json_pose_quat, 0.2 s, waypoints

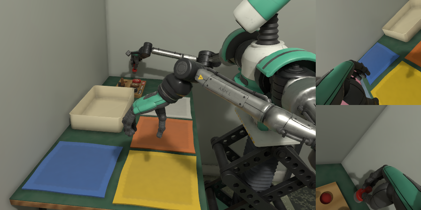R 576 -640 114, 14 -35 -93, 44 -81 38, 8, tips 15 33 124, 24 55 125, 7 58 125, -10 42 56, -22 42 51. L 441 252 196, 1 1 -100, -97 24 -1, 60, tips 15 -10 124, 21 -85 125, 4 -85 125, -12 -85 122, -27 -87 109. Base. Camera 409 823 557, 0 -90 -44, -100 -3 4
{"right": {"position": [0.576, -0.640, 0.114], "rotation": [0.192, 0.952, 0.236, 0.025], "gripper": 0.008, "thumb": [0.015, 0.033, 0.124], "index": [0.024, 0.055, 0.125], "middle": [0.007, 0.058, 0.125], "ring": [-0.010, 0.042, 0.056], "little": [-0.022, 0.042, 0.051]}, "left": {"position": [0.441, 0.252, 0.196], "rotation": [0.007, -0.615, 0.788, -0.001], "gripper": 0.060, "thumb": [0.015, -0.010, 0.124], "index": [0.021, -0.085, 0.125], "middle": [0.004, -0.085, 0.125], "ring": [-0.012, -0.085, 0.122], "little": [-0.027, -0.087, 0.109]}, "base": [0.000, 0.000, 0.000]}

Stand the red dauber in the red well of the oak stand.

{"right": {"position": [0.588, -0.631, 0.116], "rotation": [0.168, 0.937, 0.305, 0.035], "gripper": 0.000, "thumb": [0.016, 0.043, 0.121], "index": [0.023, 0.052, 0.124], "middle": [0.006, 0.053, 0.123], "little": [-0.022, 0.041, 0.052]}, "left": {"thumb": [0.015, -0.009, 0.124], "middle": [0.004, -0.084, 0.125]}}
